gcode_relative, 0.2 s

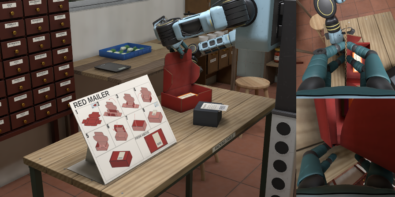R 519 -178 42, 0 56 -83, 21 81 55, 44, tips 19 -30 131, 19 30 131, -19 30 131, -19 -31 131. L 494 -124 250, -13 -66 -74, -97 25 -5, 0, tips 18 7 129, 19 -6 129, -19 -6 129, -19 7 129. Base. Camera -545 1693 739, 54 -78 -33, -83 -56 -1

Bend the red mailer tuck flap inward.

T1 G91 G1 X0.0 Y0.0 Z0.0 A0.0 B0.0 C0.0 S44.4
T2 G91 G1 X-8.0 Y2.3 Z-3.3 A-2.6 B-10.8 C-0.2 S0.0
